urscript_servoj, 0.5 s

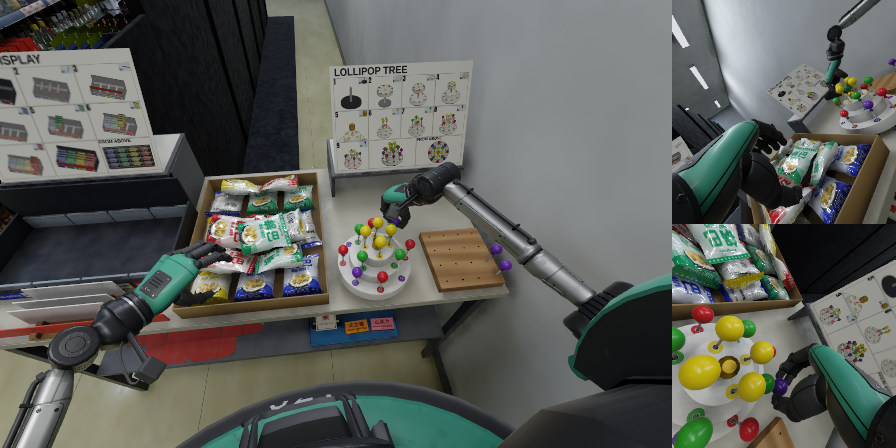R joints 19 38 -26 91 36 -62 -5, 504 -271 115, -6 -18 -98, 91 40 -13, 19, tips 15 30 124, 24 64 125, 6 63 125, -10 43 56, -22 42 51. L joints -26 23 4 121 75 -39 -58, 388 161 187, 43 -36 -82, -62 54 -57, 64, tips 15 -7 124, 21 -86 125, 4 -86 125, -12 -87 121, -27 -89 109. Torso joints 428. Base. Camera 77 -16 676, 62 -13 -77, -21 -98 0
servoj([0.3301, 0.6632, -0.4585, 1.5881, 0.6225, -1.0891, -0.0792]) # right
rq_move(205) # right
set_thumb([0.015, 0.030, 0.124]) # right
set_index([0.024, 0.064, 0.125]) # right
set_middle([0.006, 0.063, 0.125]) # right
set_ring([-0.010, 0.043, 0.056]) # right
set_little([-0.022, 0.042, 0.051]) # right
servoj([-0.4485, 0.3959, 0.0688, 2.1094, 1.3174, -0.6792, -1.0151]) # left
rq_move(86) # left
set_thumb([0.015, -0.007, 0.124]) # left
set_index([0.021, -0.086, 0.125]) # left
set_middle([0.004, -0.086, 0.125]) # left
set_ring([-0.012, -0.087, 0.121]) # left
set_little([-0.027, -0.089, 0.109]) # left
set_torso([0.428])
set_base([0.000, 0.000, 0.0000])

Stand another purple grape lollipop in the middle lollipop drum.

servoj([0.3289, 0.6549, -0.4635, 1.5720, 0.6164, -1.0746, -0.0825]) # right
rq_move(245) # right
set_thumb([0.017, 0.042, 0.121]) # right
set_index([0.022, 0.056, 0.123]) # right
set_middle([0.006, 0.058, 0.123]) # right
set_ring([-0.011, 0.043, 0.056]) # right
rq_move(87) # left
set_thumb([0.016, -0.008, 0.124]) # left
set_index([0.021, -0.087, 0.125]) # left
set_middle([0.003, -0.086, 0.125]) # left
set_base([0.000, 0.000, 0.0001])
